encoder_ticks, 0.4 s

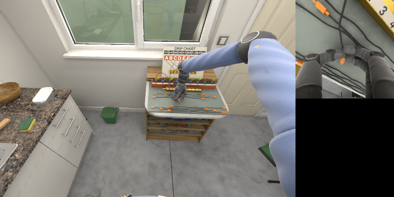R joints 92 20 -138 66 -46 19 -160, 927 -259 867, 0 0 -100, 55 -84 0, 0, tips 0 -11 158, 15 6 158, -15 11 160. Torso joints 896. Base. Camera 140 -4 1712, 68 2 -73, 2 -100 0
3096,2275,476,2801,1530,2264,230,0,0,-11,158,15,6,158,-15,11,160,896,0,0,2048

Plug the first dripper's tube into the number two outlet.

3087,2272,475,2793,1535,2262,229,0,0,-3,153,15,2,155,-15,2,156,896,0,0,2048
